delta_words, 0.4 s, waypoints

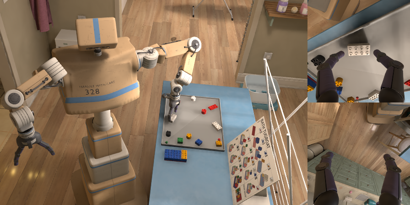R -450 1064 839, 0 100 0, 92 0 40, 126, tips 0 -74 146, 0 74 147. L 186 1381 1465, 0 100 0, 45 0 89, 75, tips 0 46 146, 0 -45 147. Base. Camera 1431, 3 66 75, 100 -5 0

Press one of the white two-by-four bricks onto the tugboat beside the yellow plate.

R right 0i500500500 L down 19 near 1 tipaway 0 open 1t500500500i500500500
